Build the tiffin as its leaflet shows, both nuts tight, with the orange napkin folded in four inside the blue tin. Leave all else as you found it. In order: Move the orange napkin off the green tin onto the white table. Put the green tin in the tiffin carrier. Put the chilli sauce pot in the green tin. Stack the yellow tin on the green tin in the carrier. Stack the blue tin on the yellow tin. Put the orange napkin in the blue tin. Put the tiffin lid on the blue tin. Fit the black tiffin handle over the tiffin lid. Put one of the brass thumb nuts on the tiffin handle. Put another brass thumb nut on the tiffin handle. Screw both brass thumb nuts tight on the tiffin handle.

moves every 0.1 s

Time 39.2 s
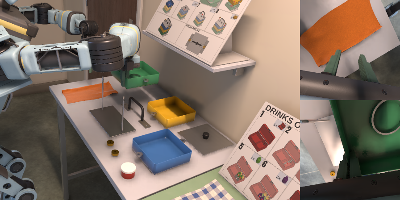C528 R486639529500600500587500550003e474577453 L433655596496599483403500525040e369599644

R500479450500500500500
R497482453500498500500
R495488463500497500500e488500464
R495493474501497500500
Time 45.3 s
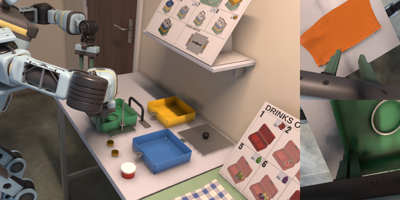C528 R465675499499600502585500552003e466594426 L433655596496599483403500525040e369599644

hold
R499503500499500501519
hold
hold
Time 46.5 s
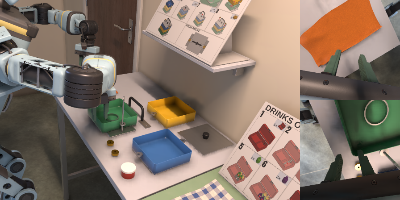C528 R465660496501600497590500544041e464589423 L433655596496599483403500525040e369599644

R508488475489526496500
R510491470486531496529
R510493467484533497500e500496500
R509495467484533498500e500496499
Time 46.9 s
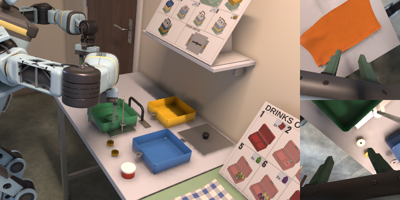C528 R468656482499597475600501498078e463588421 L433655596496599483403500525040e369599644

R507496469485533500500e499498498
R506496471485531502500
R504497477488524503500
R503498484492517503500
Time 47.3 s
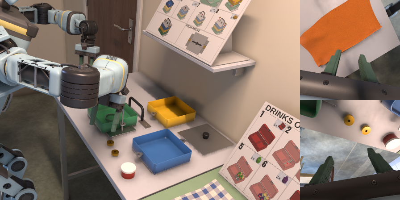C528 R470655471482590461591500458078e463588420 L433655596496599483403500525040e369599644

R501498492496509502500
hold
R500500500
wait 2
B502496500
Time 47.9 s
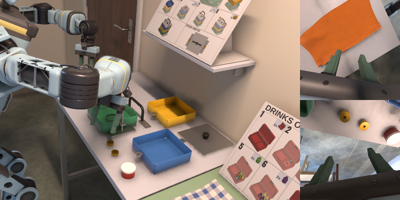C528 R470654470479589460589500454078e462588420 L433655596496599483403500525040e369599644

B505489500
B508481499
B510475499
B512471499
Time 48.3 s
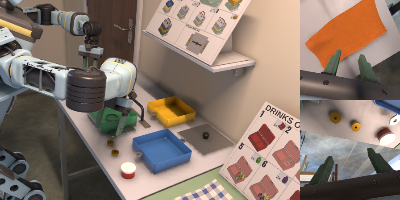C528 R477654465479589460589500454078e469588415 L440655591496599483403500526040e375599639

B513468499
B513468498
B513470498
B511474499
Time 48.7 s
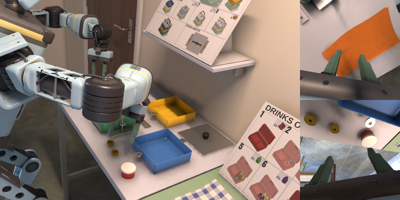C528 R489654456479589460588500453078e481588406 L453655582496599484403500526040e388599631

B509479500
B506486500
B503494499
hold
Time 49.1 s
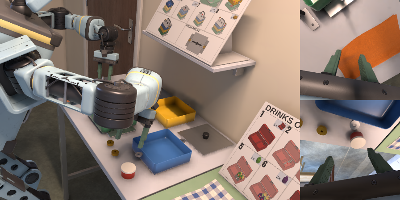C528 R495655451478589460588500453078e486588402 L459655578496599484403500526040e395599627

hold
hold
hold
hold
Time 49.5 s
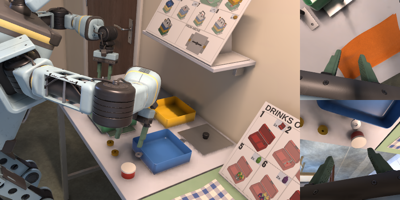C528 R495654452479589460588500453078e486588402 L459655578496599484404500526040e394599627

hold
hold
R503507487 L494503503499494500500
R507514474 L487506506497488500500
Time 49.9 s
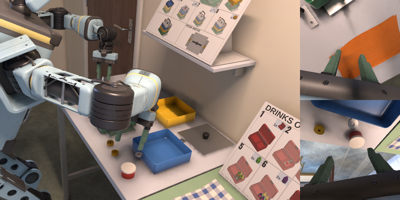C528 R495656448479589460588500453078e485589400 L457656579497598482402500520040e393599627

R508516471 L480509510495481500500
R507513475500499500500 L474512513493474500500
R504507485 L470515516492470500500
L469515517492469499500
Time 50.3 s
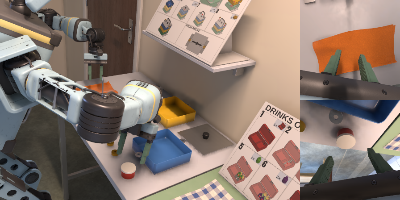C528 R497661439479589460589501454078e480592393 L446662585506596472402500481041e377604635

R500500500 L472514516493471498500
L475513515494474498500
L481510511495480498500
L487506507497486498500
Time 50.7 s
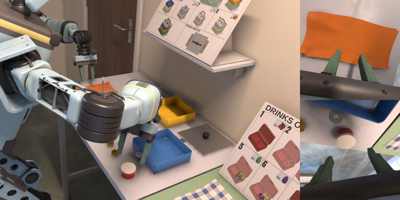C528 R497661439479589460589500454078e480592393 L436666592519593468415500448040e356606638

L493503504499493499500
hold
hold
hold
R499508500
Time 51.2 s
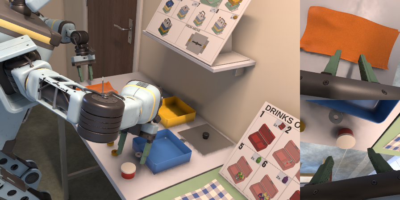C528 R497661439479589460589500454078e480592393 L435667592521593469417500445040e353607638

R497515500
R497517500500500499500
R497516500
R498517500
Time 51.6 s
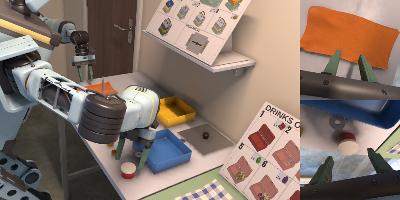C528 R496668439479589460589500454078e481594394 L435667592521593469417500445040e353607638

R499517500
R500517500
R500516500500500500497
R500510500
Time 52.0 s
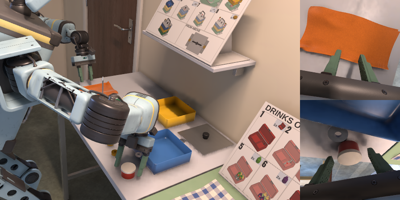C528 R496675439479589460589500454074e482595396 L435667592521593469417500445040e353607638

R500504500500500500497
Re502496503
R500499500500500500497
hold
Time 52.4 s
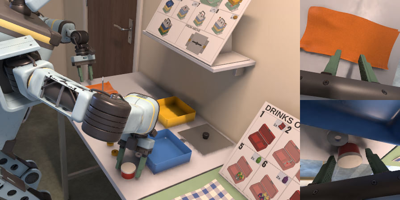C528 R496676439480589460589500454068e483594397 L435667592521593469417500445040e353606638

R500500500500500500497
hold
R500500500500500500497
hold
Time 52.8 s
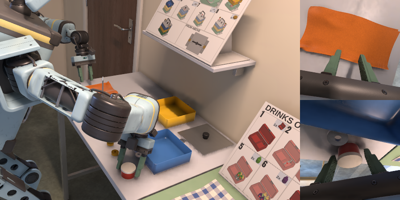C528 R496676439480589460589500454062e483594397 L435667592521593469417500445040e353606638

R500500500500500500497
hold
R500500500500500500497
hold
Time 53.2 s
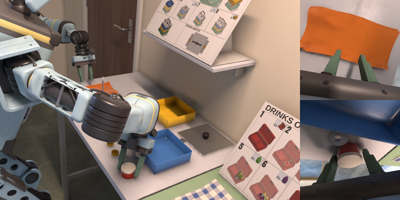C528 R496676439480589460589500454056e483594397 L435667592521593469417500445040e353606638

R500500500500500500497
hold
R500500500500500500497
hold
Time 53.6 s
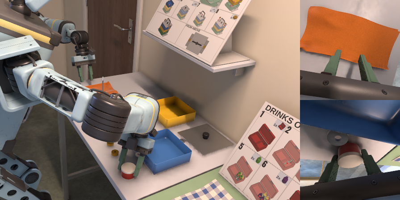C528 R496676439480589460589500454051e483594397 L435667592521593469417500445040e353606638

R500500500500500500497
hold
R500499500500500500497
R499489501500500500497
R497477504
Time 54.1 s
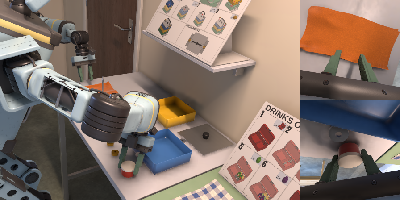C528 R496673440479589460589500454049e482594396 L435667592521593469417500445040e353606638

R490469514500500500497
R481467527
R473470538
R468475544500499501500e521485534
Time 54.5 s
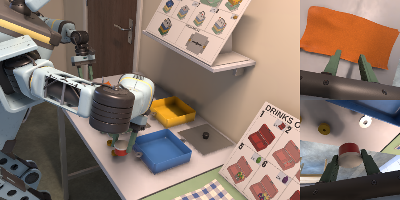C528 R487659453480589460589499454049e485591400 L435667592521593469417500445040e353606638

R466478546 Le500496501
R466478547500499500500
R467480549
R468484551
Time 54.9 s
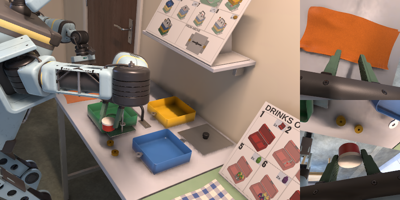C528 R474650474481589459590499456049e495584420 L435667592521593469417500445040e353605639

R472489554500500501500e513488563
R476494556e508490566
R484503559e503497565
R493511560501502501500e499505561
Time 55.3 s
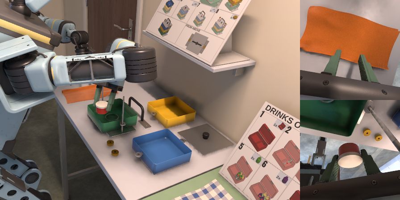C528 R466649499481589458590499456049e500580448 L435667592521593469417500445040e353606639

R503517557
R511521553501502500500
R512520542501502500500
R510515530
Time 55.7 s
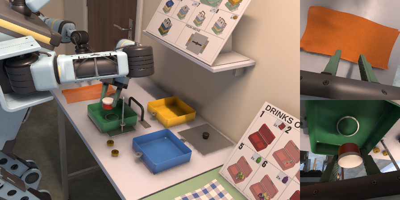C528 R471657519479589459588500453049e499586468 L435667592520593469417500445040e353605639

R506508515
R503503505
R501501500
hold
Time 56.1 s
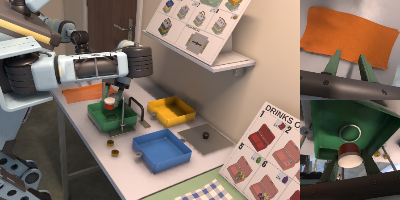C528 R472658521479589460588500453049e498587471 L435667592521593469417500445040e353605639

R501502500500501500500
R503510500
R505519499499500500500
R506523499498500500500e499510505
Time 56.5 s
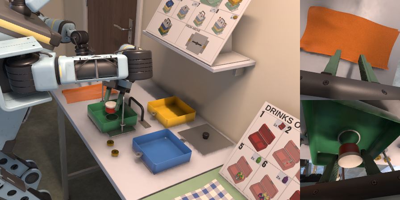C528 R473664521478589459588499453049e498590471 L435667592521593469417500445040e353605639

R505522500e499510504
R503517500e499508503
R501512500
R500509500
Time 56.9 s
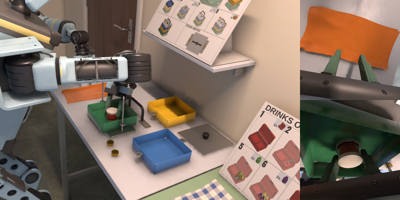C528 R474671521478588458588499452049e498593473 L435667592521593469417500445040e353605639

R500509499
R500505500
hold
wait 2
R500501500500500500517
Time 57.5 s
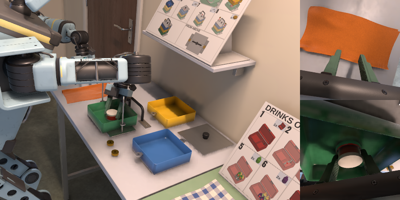C528 R474672521478588458588499452049e498595473 L435667592521593469417500445040e353605639

hold
hold
hold
R500493500
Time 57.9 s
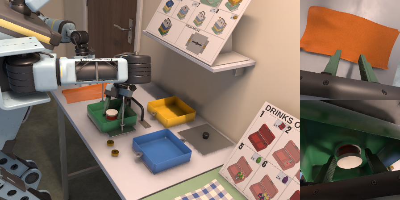C528 R474673521478588458588499452066e498595474 L435667592521593469417500445040e353605639

R500480500
R505472499501502499497
R514471497504504498500
R529476495508507496497e506480473
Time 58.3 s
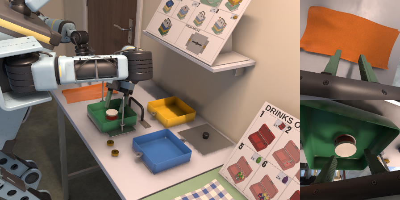C528 R477662520479590461587499450063e499589469 L435667592521593469417500445040e353605639

R546484493512511493497
R558492491515514491497
R564498490516516489497
R567504491515517487497
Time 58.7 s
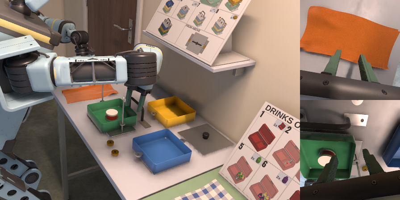C528 R500658515486598484575500434057e501585450 L435667592521593469417500445040e353605639

R567511494514516487497e501505472
R564512500510514490497e501507490
R561507507505513494497e501508510
R551502511502510497497e501508522
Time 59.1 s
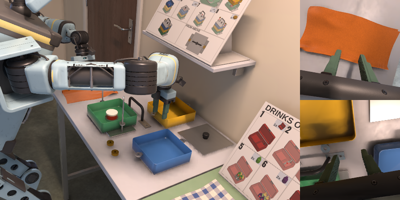C528 R528662514500600500558500418051e501588445 L435667592520593469417500445040e353606639

R537500512501507499497e500505524
R521502508500504500497
R508501504500501500497
R501500502500500500497
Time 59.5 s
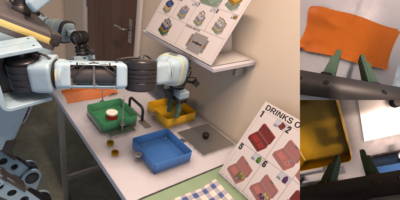C528 R539662516500600500552500415045e501590452 L435667592521593469417500445040e353605639

R499500501500500499497
R499500501500500499497
R500500500500500500497
R500500500500500500497
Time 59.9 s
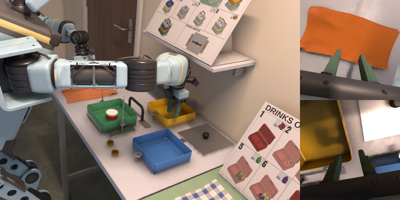C528 R539662517501600500552500414039e501590452 L435667592521593469417500445040e353605639

R500500500500500500497
R500500500500500500497
R500500500500500500497
R500500500500500500497
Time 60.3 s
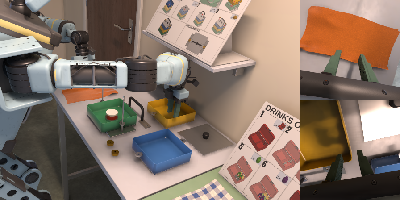C528 R539662517501600500552500414033e501590452 L435667592521593469417500445040e353605639

R500500500500500500497
R499505500500500500495
R498515499500500501500
R498523498
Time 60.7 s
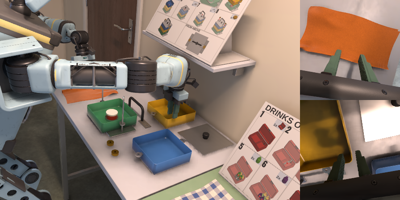C528 R539665517500600500552500414026e501592452 L435667592521593469417500445040e353605639

R499524499
R499523500
R500523500
R500518500500500500474
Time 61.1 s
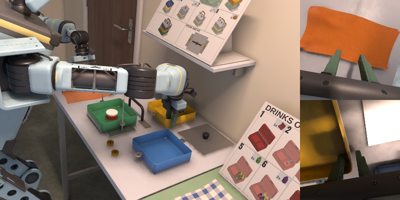C528 R538675516500600500552500414026e501597453 L435667592521593469417500445040e353605639

R500509500
hold
hold
R499495500e500493499
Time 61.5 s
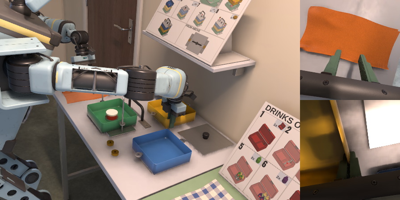C528 R539678516500600500552500415003e501599454 L435667592521593469417500445040e353605639

R498484499
R494471494501504500500
R485462482501509500500
R477459474501509500500
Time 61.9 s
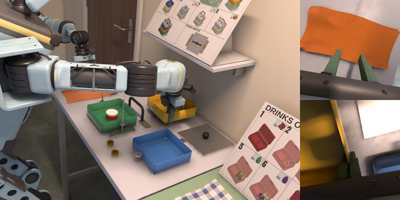C528 R535667513500600499546499411003e501592447 L435667592521593469417500445040e353605639

R470459474e496476458
R465458480500496501500e494477464
R463456488500486501500e494479474
R463455496501476500500e494481484
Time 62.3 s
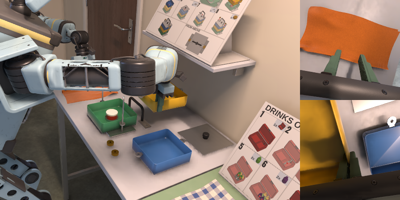C528 R520649504500600499551500414003e499582432 L435667592521593469417500445040e353605639

R466459502501469500500e495482491
R468465505500465500500e497487499
R471470508500463500500e498488504
R473476507500463500500e498489503
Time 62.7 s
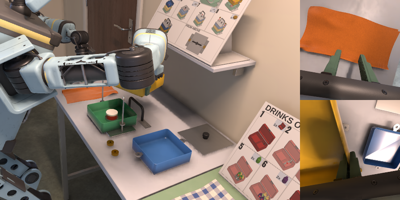C528 R507634506500600499587499450003e497575431 L435667592520593469417500445040e353605639

R473480506501463501500
R473487503501464501500
R474492501501464501500
R475498499500464500500e500500501
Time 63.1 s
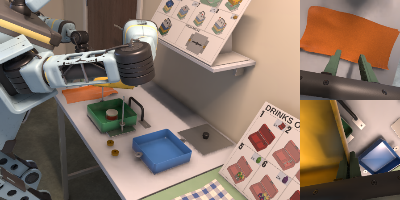C528 R495628509500600500600500504003e497573432 L435667592521593469417500445040e353605639

R476503497500465500500e500500499
R479505497501470501500e500502499
R484505498501477501500
R490504498500485501500
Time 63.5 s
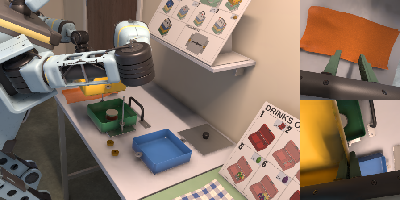C528 R486630508501600500588499548003e497574432 L435667592521593469417500445040e353605639

R495501499
R499500500500499502500
hold
hold
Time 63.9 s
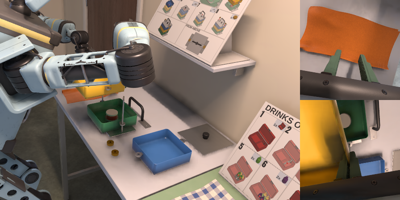C528 R485630508500600500585500553003e497575432 L435667592521593469417500445040e353605639

R509500510
R519502519
R523503523500501501500
R523503522500501501500e502501521
